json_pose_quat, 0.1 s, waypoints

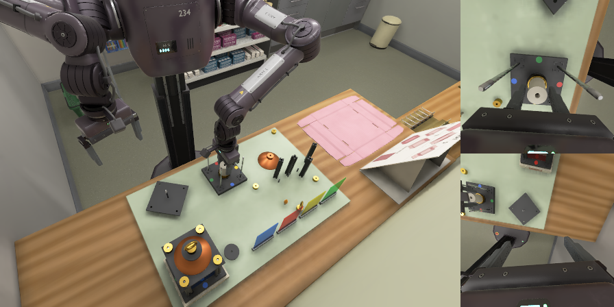R 403 -249 322, 0 0 -100, 41 -91 0, 110. L 407 63 75, 0 -1 -100, -99 -15 0, 47. Base. Camera 880 -174 818, -55 30 -78, 41 91 6
{"right": {"position": [0.403, -0.249, 0.322], "rotation": [0.000, -0.978, -0.208, -0.002], "gripper": 0.110}, "left": {"position": [0.407, 0.063, 0.075], "rotation": [0.003, 0.757, -0.653, 0.001], "gripper": 0.047}, "base": [0.000, 0.000, 0.000]}

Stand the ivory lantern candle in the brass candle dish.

{"right": {"rotation": [0.000, -0.978, -0.208, 0.002]}, "left": {"rotation": [0.000, 0.757, -0.653, 0.000], "gripper": 0.050}}
